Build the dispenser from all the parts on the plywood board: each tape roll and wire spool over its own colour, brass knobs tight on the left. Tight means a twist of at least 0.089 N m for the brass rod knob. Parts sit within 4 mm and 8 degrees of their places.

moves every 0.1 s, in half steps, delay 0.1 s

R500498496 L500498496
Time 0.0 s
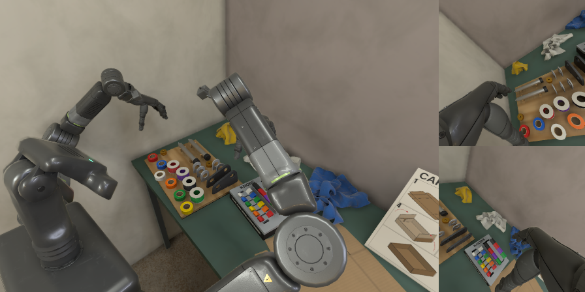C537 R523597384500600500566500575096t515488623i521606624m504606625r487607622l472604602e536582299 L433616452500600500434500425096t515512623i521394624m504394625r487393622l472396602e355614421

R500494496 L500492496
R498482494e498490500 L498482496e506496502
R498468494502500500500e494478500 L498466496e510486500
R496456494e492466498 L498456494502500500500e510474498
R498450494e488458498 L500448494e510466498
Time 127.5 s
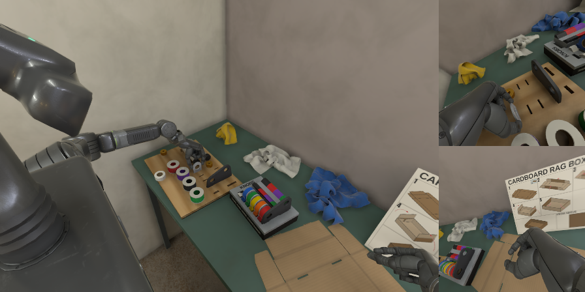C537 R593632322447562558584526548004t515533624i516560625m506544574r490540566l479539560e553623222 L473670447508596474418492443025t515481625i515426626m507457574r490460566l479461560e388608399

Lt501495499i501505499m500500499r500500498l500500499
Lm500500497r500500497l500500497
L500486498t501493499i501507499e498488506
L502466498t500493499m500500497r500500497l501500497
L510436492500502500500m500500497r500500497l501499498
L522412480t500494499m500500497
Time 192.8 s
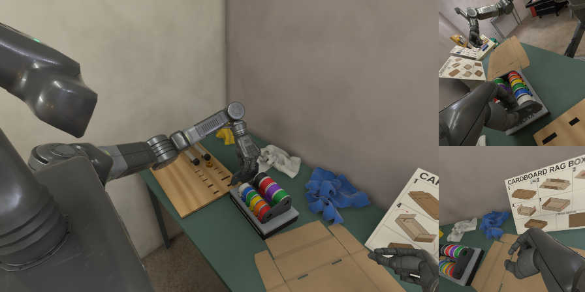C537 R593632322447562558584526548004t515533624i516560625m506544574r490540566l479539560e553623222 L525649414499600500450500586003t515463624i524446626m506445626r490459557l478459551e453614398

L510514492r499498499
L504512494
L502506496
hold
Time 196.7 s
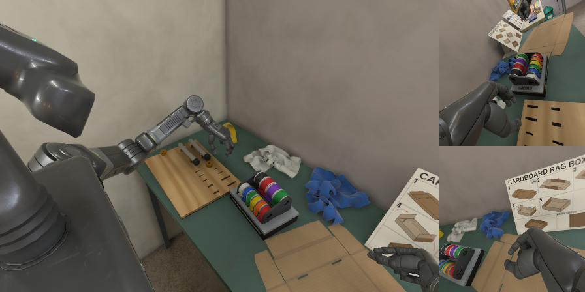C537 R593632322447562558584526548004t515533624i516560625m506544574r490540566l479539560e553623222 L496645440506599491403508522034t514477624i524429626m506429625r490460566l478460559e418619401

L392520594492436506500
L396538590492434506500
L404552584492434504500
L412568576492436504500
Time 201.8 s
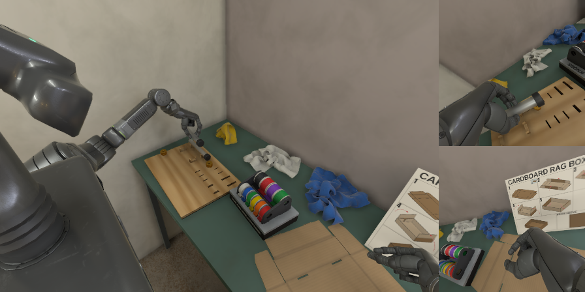C537 R593632322447562558584526548004t515533624i516560625m506544574r490540566l479539560e553623223 L475637457509599486417500444016t515468624i524438625m506437625r490459557l478459552e398615400

L600470394
L602478392
R500498498 L600482392t504472489r499499499
L602486392500502500500
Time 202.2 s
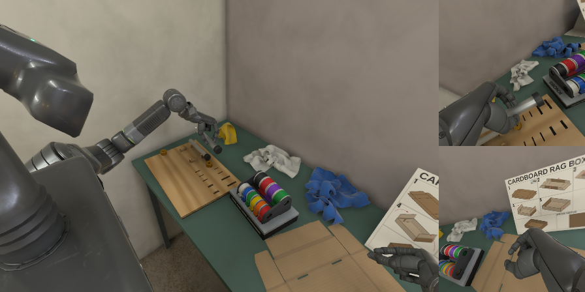C537 R594632322447562558584526548004t515533624i516560625m506544574r490540566l479539560e553623223 L495632436510599486416500445016t515468624i524438625m506437625r490458556l478458551e407619400

L600488392
L602492392498502500500
L600494392498502498500
L600496394
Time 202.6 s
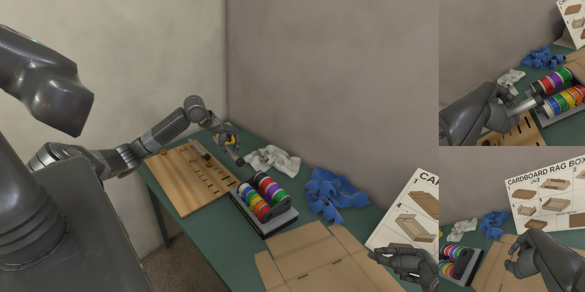C537 R594632322447562558584526548004t515533624i516560625m506544574r490540566l479539560e553623223 L516631415509598485416500446016t515468624i524438625m506437625r490458556l478458551e424624399

L598496392500502498500
L600498392500502500500
L598498394
L600500394500502500500
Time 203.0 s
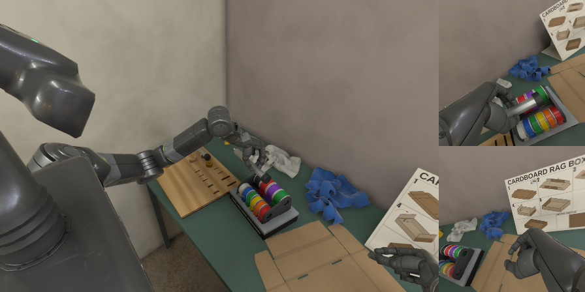C537 R594632322447562558584526548004t515533624i516560625m506544574r490540566l479539560e553623223 L536631394509598485415500447016t515468624i524438625m506437625r490458556l478458551e444626393

L598502394
L598506394500504498500
L598508392e592478456
L598510394e588470456
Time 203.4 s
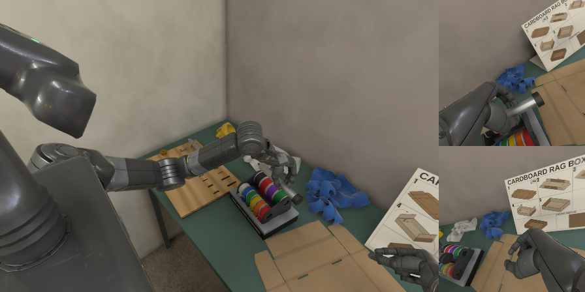C537 R594632322447562558584526548004t515533624i516560625m506544574r490540566l479539560e553623222 L556633373509598484414500449016t515468624i524438625m506437625r490458556l478458551e463625383

L596518398502502500500
L594532400
L574552420500502498500e554484450
L542572454e518500476
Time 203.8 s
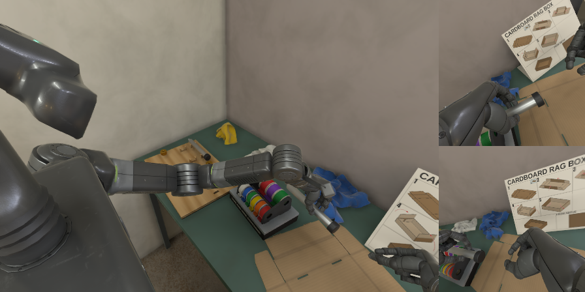C537 R594632322447562558584526548004t515533624i516560625m506544574r490540566l479539560e553623223 L574639353508599485413500450016t515468624i524438625m506437625r490458556l478458551e478621372

L512578488e494516490
L498572502e486524490
L496554506
L496540504
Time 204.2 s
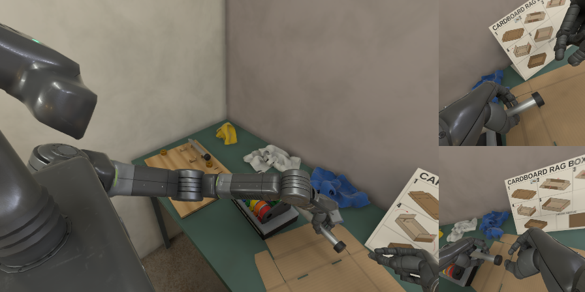C537 R594632322447562558584526548004t515533624i516560625m506544574r490540566l479539560e553623223 L576653352509598485413500450016t515468624i524438625m506437625r490458556l478458551e476624370

L496526504
L496516502
L496506502
L496502502
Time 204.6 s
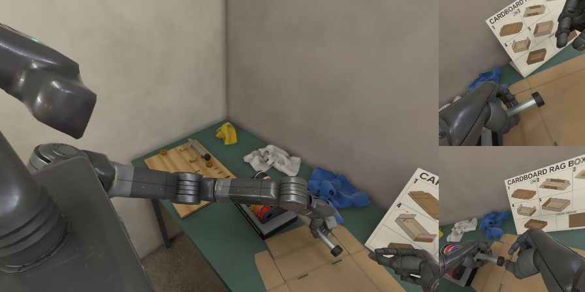C537 R594632322447562558584526548004t515533624i516560625m506544574r490540566l479539560e553623223 L576658352509598485413500450016t515468624i524438625m506437625r490458556l478458551e475625369

hold
hold
Lt505473489i497515494r500499500
hold
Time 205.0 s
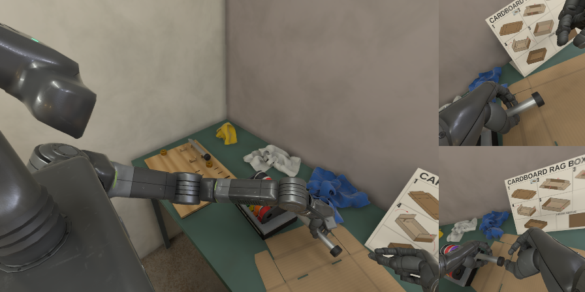C537 R594632322447562558584526548004t515533624i516560625m506544574r490540566l479539560e553623223 L576658352509598485413500450016t515468624i524437625m506437625r490457556l478458551e475626369

hold
hold
L496496500
L494496502
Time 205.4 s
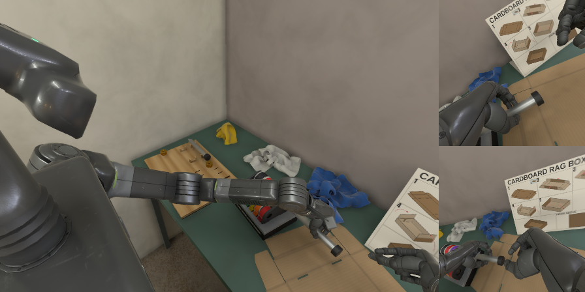C537 R594632322447562558584526548004t515533624i516560625m506544574r490540566l479539560e553623223 L576658352509598485413500450016t516468624i523437625m506437625r490457556l478458551e475626369

hold
hold
hold
L492500506500504500500
L488502512
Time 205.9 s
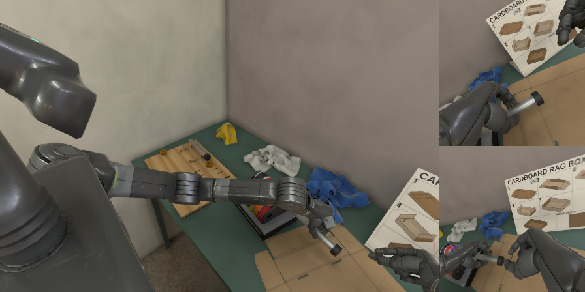C537 R594632322447562558584526548004t515533624i516560625m506544574r490540566l479539560e553623223 L576658352509598485413500450016t516468624i523437625m506437625r490457556l478458551e474626370

L484500520500504500500
L484498524t503472489i498515495
L482496526
L482496528
